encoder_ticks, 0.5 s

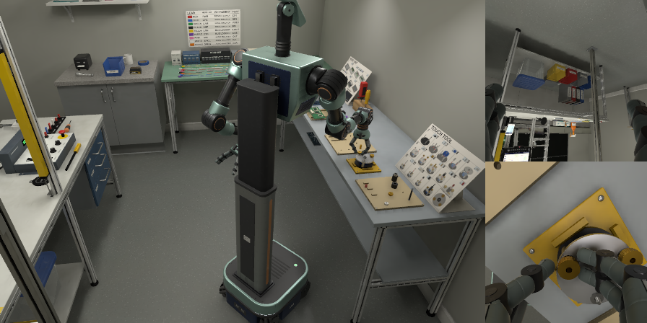R joints 28 -6 61 -8 -88 76, 563 -199 929, 1 -5 -100, 29 -96 6, 23, tips 0 -21 145, 12 20 146, -12 20 146. L joints -41 7 102 1 -111 84, -28 299 882, -76 10 -65, -14 -99 0, 126, tips 0 75 145, 12 -74 147, -12 -74 147. Torso joints 920. Base. Camera -1138 -912 1964, 60 59 -54, 69 -72 -1
2362,1982,2741,1954,1048,2915,23,0,-21,145,12,20,146,-12,20,146,1584,2133,3214,2065,784,3005,126,0,75,145,12,-74,147,-12,-74,147,920,0,0,2048

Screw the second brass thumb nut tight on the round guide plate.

2343,1996,2772,1993,1052,2146,24,0,-21,145,12,20,146,-12,20,146,1584,2133,3214,2065,784,3005,126,0,75,145,12,-74,147,-12,-74,147,920,0,0,2048
